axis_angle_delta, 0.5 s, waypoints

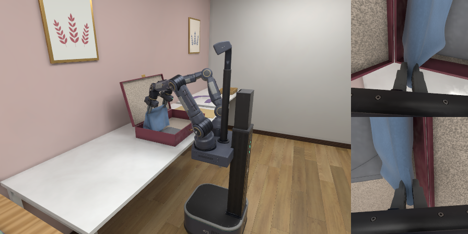R 570 -113 1007, 37 0 -93, 93 -3 37, 10. L 579 107 1008, 37 0 -93, -93 3 -37, 8. Base. Camera -436 1447 1501, 47 -83 -31, -87 -49 -2

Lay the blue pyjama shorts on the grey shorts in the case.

right position: -7.1 0.0 -5.7; rotation: 0.03 1.00 -0.01 2.8; gripper: 0.6
left position: -7.1 0.0 -5.8; rotation: -0.05 1.00 -0.08 3.0; gripper: 0.5
base: 0.0 0.0 0.0
